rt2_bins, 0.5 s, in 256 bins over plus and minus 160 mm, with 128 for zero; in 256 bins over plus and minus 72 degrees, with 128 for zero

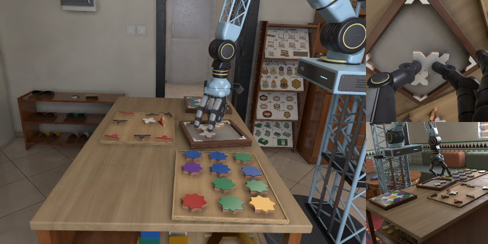R 548 85 85, 0 0 -100, 57 82 0, 18, tips 0 -22 175, 30 96 175, 0 19 178, -30 97 176. Base. Camera 680 1173 466, 0 -94 -34, -100 -2 4

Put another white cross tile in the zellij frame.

0 104 129 115 128 128 131 250 128 128 128 128 128 128 128 128 128 128 127 128 128 128 128
